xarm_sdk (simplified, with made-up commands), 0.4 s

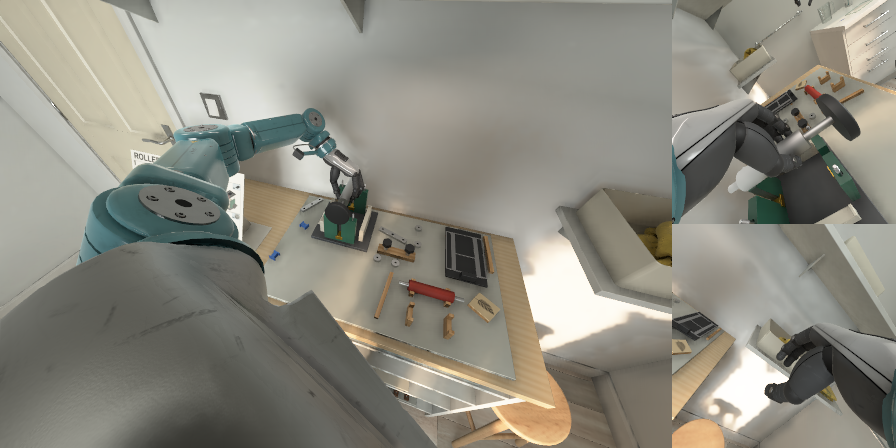R 450 -290 1183, 43 20 -88, 80 38 47, 40, tips 15 19 124, 24 74 126, 6 74 125. L 432 454 1062, -9 -19 -98, -56 82 -11, 25, tips 16 -25 125, 25 -65 126, 6 -65 125. Base. Head 51 47. Camera 80 63 1503, 42 53 -73, 78 -62 0
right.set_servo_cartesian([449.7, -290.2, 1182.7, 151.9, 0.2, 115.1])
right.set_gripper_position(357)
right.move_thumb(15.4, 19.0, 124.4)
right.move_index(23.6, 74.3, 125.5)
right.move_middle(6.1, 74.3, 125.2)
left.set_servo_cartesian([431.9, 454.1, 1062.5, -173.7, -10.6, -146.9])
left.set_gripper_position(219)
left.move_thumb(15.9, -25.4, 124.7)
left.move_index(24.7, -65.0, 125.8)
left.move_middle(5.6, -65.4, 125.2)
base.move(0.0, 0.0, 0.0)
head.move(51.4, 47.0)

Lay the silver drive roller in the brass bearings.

right.set_servo_cartesian([449.2, -290.8, 1182.4, 151.8, 0.1, 115.1])
right.set_gripper_position(356)
right.move_thumb(15.2, 18.4, 124.5)
right.move_middle(6.0, 73.8, 125.4)
left.set_servo_cartesian([429.3, 458.7, 1034.5, -174.7, -11.1, -147.9])
left.set_gripper_position(89)
left.move_thumb(22.2, -65.4, 106.7)
left.move_index(20.5, -44.4, 117.8)
left.move_middle(5.1, -49.5, 118.6)
base.move(0.2, -0.1, 0.0)
